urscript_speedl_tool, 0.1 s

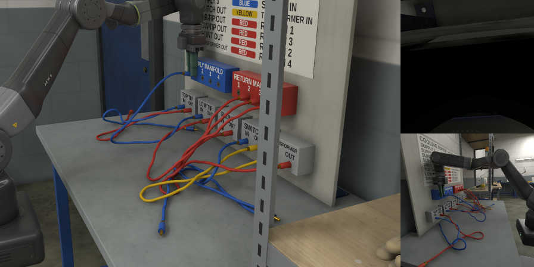R -24 281 1481, 1 100 1, 44 0 -90, 13. Base. Camera 498, 0 31 95, 100 -1 0

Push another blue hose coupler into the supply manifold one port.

speedl(in_tool([0.000, 0.009, 0.001, 0.00, 0.00, 0.00]), a=5)
rq_move(254)
set_base([0.000, 0.000, 0.00])
